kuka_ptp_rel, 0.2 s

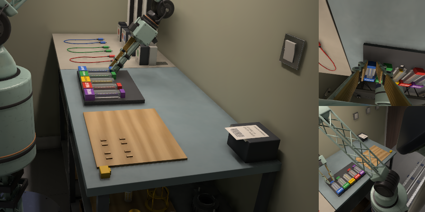R joints 57 42 111 11 62 8, 370 -411 916, -16 57 -81, -96 -29 -1, 34. Torso joints 113. Base. Camera -1185 -588 1438, 91 -2 -41, 1 -100 9

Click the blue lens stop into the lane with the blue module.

PTP_REL {A1 -0.07, A2 0.13, A3 -0.33, A4 0.02, A5 0.20, A6 0.09}
GRIP(0.0)
